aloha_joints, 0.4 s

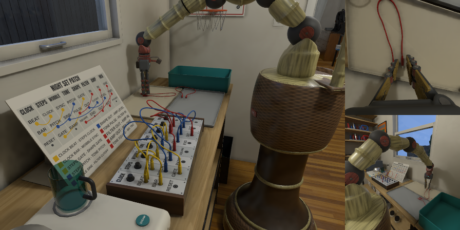R joints 21 47 34 44 0 55 -15, 739 -276 887, 0 0 -100, 10 99 0, 24. Torso joints 291. Base. Camera 687 1012 1318, -7 -90 -42, -100 8 0
[0.371, 0.817, 0.588, 0.770, -0.003, 0.958, -0.269, 0.18, 0.291, 0.000, 0.000, 0.000]

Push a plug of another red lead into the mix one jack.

[0.374, 0.815, 0.649, 0.743, 0.001, 0.922, -0.283, 0.18, 0.291, 0.000, 0.000, 0.000]
